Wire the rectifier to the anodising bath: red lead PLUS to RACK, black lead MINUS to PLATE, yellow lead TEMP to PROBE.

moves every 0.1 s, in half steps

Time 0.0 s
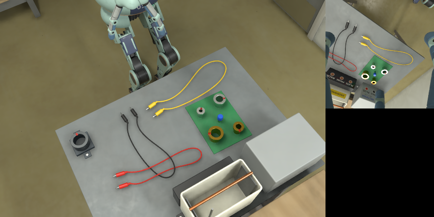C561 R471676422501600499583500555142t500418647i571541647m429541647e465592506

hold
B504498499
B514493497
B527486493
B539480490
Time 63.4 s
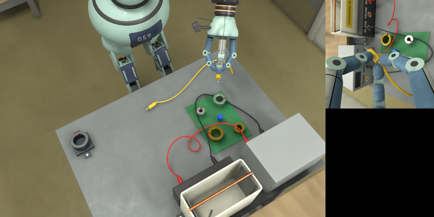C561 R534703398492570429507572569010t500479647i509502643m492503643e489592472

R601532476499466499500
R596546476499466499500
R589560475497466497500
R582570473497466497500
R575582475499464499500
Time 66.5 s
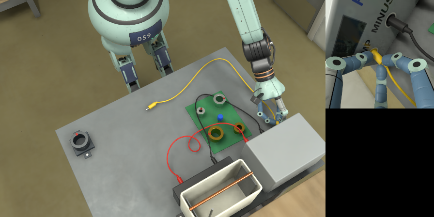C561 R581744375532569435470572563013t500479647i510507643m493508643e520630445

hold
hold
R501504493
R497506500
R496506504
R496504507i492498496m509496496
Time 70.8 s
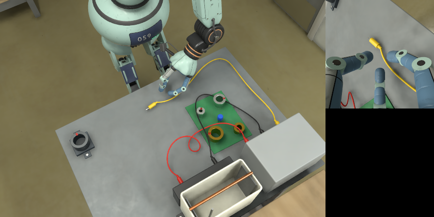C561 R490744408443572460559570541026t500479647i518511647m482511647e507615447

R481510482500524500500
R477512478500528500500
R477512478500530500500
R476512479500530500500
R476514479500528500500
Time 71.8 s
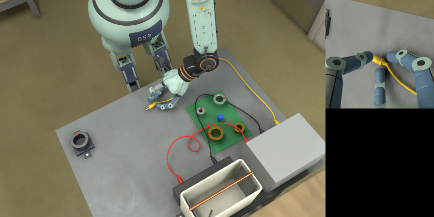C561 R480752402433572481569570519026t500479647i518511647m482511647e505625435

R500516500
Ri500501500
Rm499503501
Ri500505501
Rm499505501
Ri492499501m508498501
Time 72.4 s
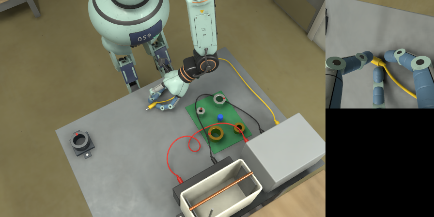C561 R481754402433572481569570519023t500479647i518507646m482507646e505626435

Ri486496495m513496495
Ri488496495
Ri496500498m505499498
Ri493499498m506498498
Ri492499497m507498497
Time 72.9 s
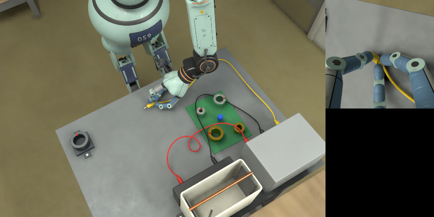C561 R480754402433572481569570519011t500479647i509504644m491504644e505627434

Ri491498496m509497496
Ri491498496
Rm509497496
hold
hold
R500488500
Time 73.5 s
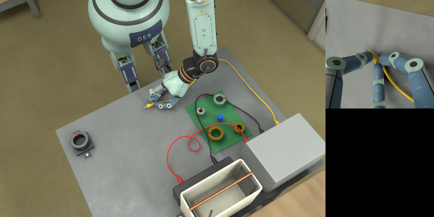C561 R480754402433572481569570519010t500479647i509503644m491503644e505626435

R500474500
R499460496503498497500
R497454489504496493500
R494458472511490483500
R492466453518482470500
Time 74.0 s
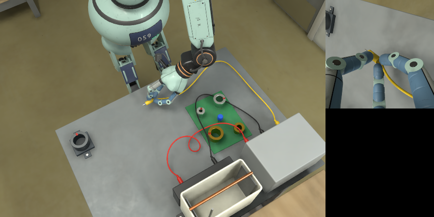C561 R480745399439577481573564525010t500479647i509503644m491503644e499617439

R492472434518470462500
R492476425514460460500
R494476419505450463500
R497478419498446467500
R502482426493446476500
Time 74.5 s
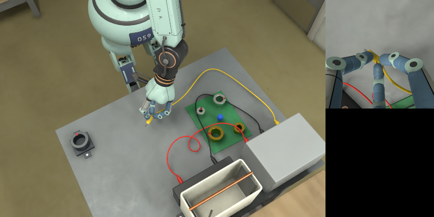C561 R479738378477593473573535559010t500479647i509503644m491503644e481607441

R506484431487448482500
R512488439484452488500
R513490446482456493500
R516494449480456495500
R519498452482456496500
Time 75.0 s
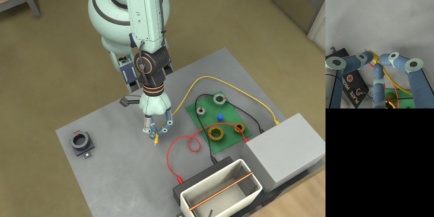C561 R483735361502589455545539580010t500479647i509503644m491503644e475607439

R523500453479456499500
R526502456475456503500
R532508458472454506500
R539516463470452508500
R549522467468452510500
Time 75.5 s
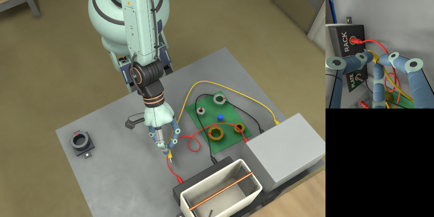C561 R491736349522578441508559580010t500479647i509503644m491503644e474613432

R555526469466454512500
R555530478473464510500
R549530486483480506500
R542526491490490502500
R530518495497496500500
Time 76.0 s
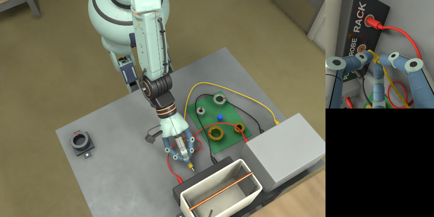C561 R504743344532567433483573566010t500479647i509503644m491503644e479624424

R516510498
hold
hold
hold
hold
R503502497500504500500
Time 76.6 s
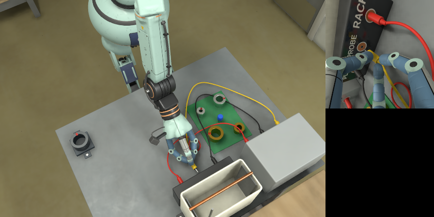C561 R507744343533567433483574565010t500479647i509503644m491503644e480625424

R507502496500508500500
R510502496499508499500
R511502494499508499500
R510502493
R508500489
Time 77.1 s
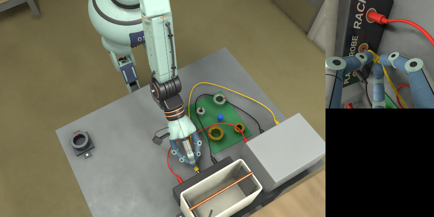C561 R509745342529566431488574566010t500479647i509503644m491503644e483626424

R505496486
R507496484
R510496484
R511496480
R511496480
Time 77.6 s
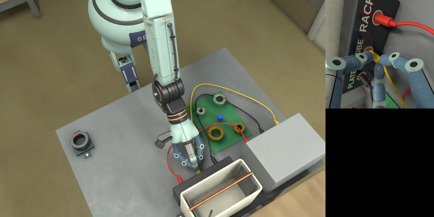C561 R511744338529567431488574566011t500479647i509503644m492505644e483627423

R510498479m508494495
R510498481m507492495
R508500483
Rm506491495
hold
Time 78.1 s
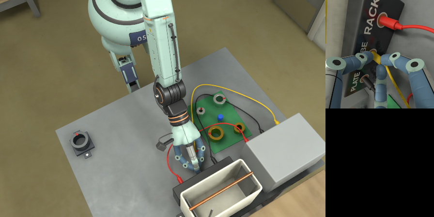C561 R512744337529567432487573567012t500479647i509504644m492508644e483627423

hold
R503502494
R500504500
R497504506
R496504507i492500497
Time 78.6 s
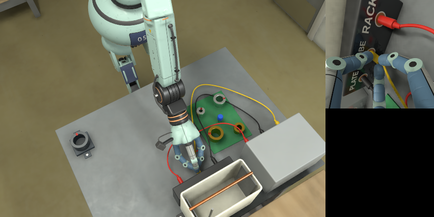C561 R511744338529566431488574566010t500479647i508501643m491504644e483627423

Rm508495496
Ri493503498m508497496
R500500503
hold
Rt500498500i511511503m491508502
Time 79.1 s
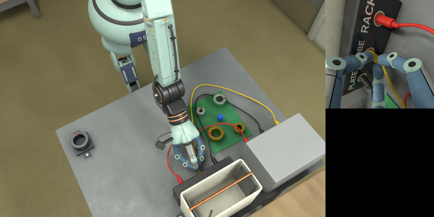C561 R511745338529566431488574566010t500479647i508501644m491503644e483627423

Ri516514504m487511503
Rt500498500i517515503m485513503
Ri508506501m492506501
R500498500i501500500m499500500
R497488503i497497500
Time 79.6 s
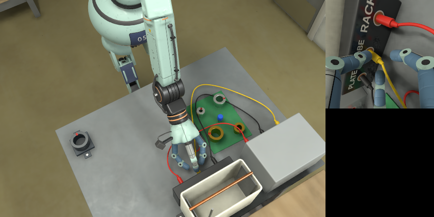C561 R511744338529566431488574566034t500477647i522514647m478513647e483627423

R494474509m502498500
R490458516
R486448523m501499500
R481442534501500501500
R474442547504500501500
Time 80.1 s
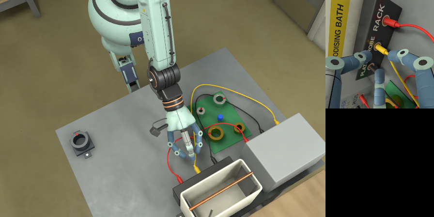C561 R507732345529567431487574566030t500477647i520512647m480511647e481617430

R467438560504500501500
R461438566506500503500
R460440567507500501500
R461442566507500501500
R470454557506498503500
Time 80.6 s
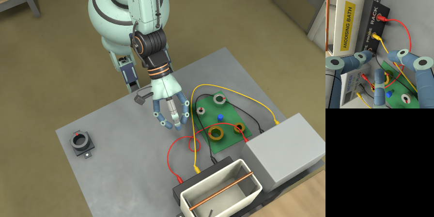C561 R497716362528570435486570570030t500477647i520512647m480511647e474600448

R475466543
R486482523503500500500
hold
hold
hold
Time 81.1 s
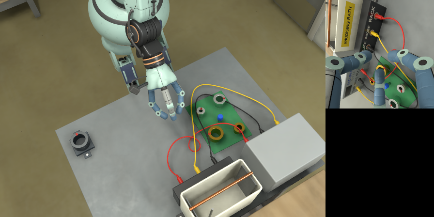C561 R495712366528571436486569571030t500477647i520512647m480511647e472595455

hold
hold
hold
hold
hold
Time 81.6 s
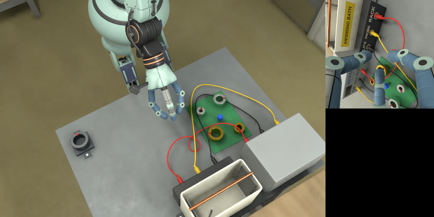C561 R495712366528571436486569571030t500477647i520512647m480511647e472595455

hold
hold
hold
hold
hold
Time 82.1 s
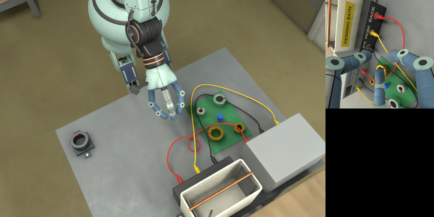C561 R495712366528571436486569571030t500477647i520512647m480511647e472595455

done
